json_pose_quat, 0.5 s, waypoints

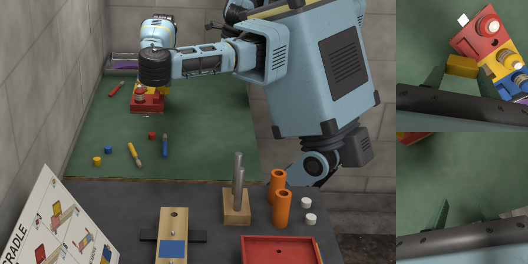R 293 143 141, 21 15 -97, 57 -82 0, 54. L 393 334 115, 0 1 -100, 98 -19 0, 58. Base. Camera -846 1510 898, 58 -64 -50, -73 -68 3
{"right": {"position": [0.293, 0.143, 0.141], "rotation": [0.039, -0.946, -0.296, -0.124], "gripper": 0.054}, "left": {"position": [0.393, 0.334, 0.115], "rotation": [0.004, -0.772, -0.635, -0.002], "gripper": 0.058}, "base": [0.000, 0.000, 0.000]}

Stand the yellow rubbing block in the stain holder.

{"left": {"position": [0.467, 0.287, 0.109], "rotation": [0.003, -0.925, -0.380, -0.004], "gripper": 0.055}}
